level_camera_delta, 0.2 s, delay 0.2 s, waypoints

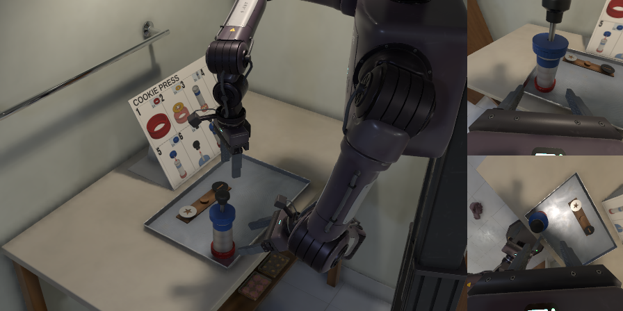R -8 820 1120, 0 100 0, -38 0 93, 60. L 37 1015 1069, -81 52 26, 30 -1 95, 86. Base. Camera 1082, 0 58 82, 100 0 0

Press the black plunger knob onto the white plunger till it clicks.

R514491521500501500500 L518490496500500501500 B499500500
